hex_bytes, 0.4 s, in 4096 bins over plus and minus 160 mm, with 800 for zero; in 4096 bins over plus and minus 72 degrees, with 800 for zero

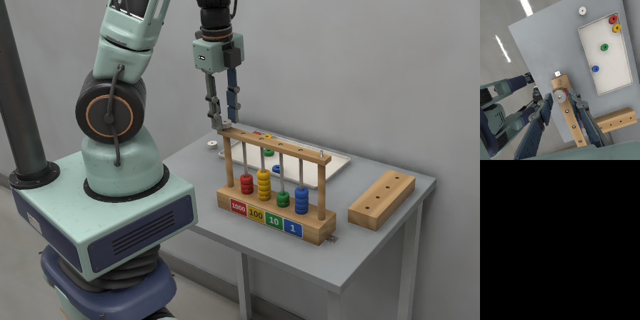R -72 555 1197, 0 100 0, 71 0 71, 37. Base. Camera 781, -3 49 87, 100 7 0

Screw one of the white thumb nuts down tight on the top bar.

7FD7FF7F67FD7FF2F4BAB800800800
